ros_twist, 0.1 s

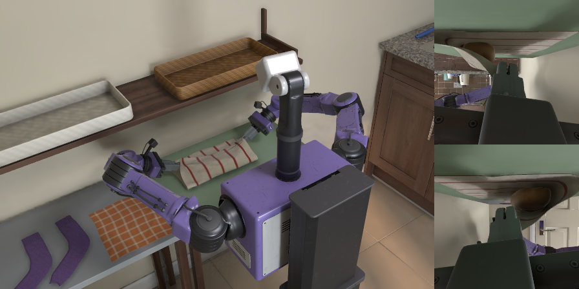R 585 -221 55, 1 87 -49, -99 -8 -15, 1. L 601 89 56, -1 -87 -50, 98 -9 15, 2. Base. Camera -652 604 1135, 70 -40 -59, -53 -85 -6

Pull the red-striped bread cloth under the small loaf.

right_twist: {linear: {x: 0.000, y: 0.013, z: -0.050}, angular: {x: -0.08, y: 0.59, z: -0.37}}
right_gripper: {position: 0.003}
left_twist: {linear: {x: -0.004, y: -0.018, z: -0.056}, angular: {x: 0.08, y: 0.59, z: 0.34}}
left_gripper: {position: 0.004}
cmd_vel: {linear: {x: 0.000, y: 0.000}, angular: {z: 0.00}}
